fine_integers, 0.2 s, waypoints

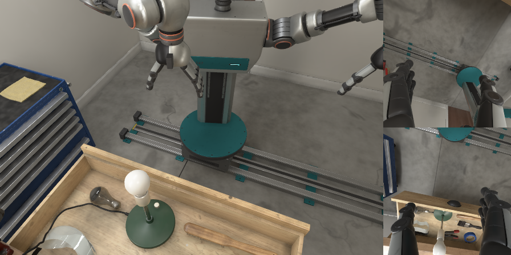R 544 -126 313, 0 -1 -100, 0 100 -1, 126, tips 0 -75 145, 23 74 147, 0 74 147, -23 74 147. L 524 422 310, 0 -1 -100, 0 -100 1, 126, tips 0 76 145, 23 -74 147, 0 -74 147, -23 -74 147. Base. Camera 1128 -17 785, -67 -7 -74, -9 100 -2
54396,-12575,31253,2,-31393,112,12610,0,-7533,14508,2303,7365,14673,0,7365,14673,-2303,7366,14673,52438,42239,31011,31341,4,9,12610,0,7573,14487,2303,-7405,14655,0,-7405,14655,-2303,-7405,14655,0,0,0

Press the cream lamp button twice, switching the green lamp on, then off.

54329,-12979,31258,-1,-31416,-4,12610,0,-7528,14510,2303,7360,14675,0,7360,14675,-2303,7360,14675,52367,41838,31242,31414,-1,1,12610,0,7573,14487,2303,-7405,14655,0,-7405,14655,-2303,-7405,14655,-53,-200,-35
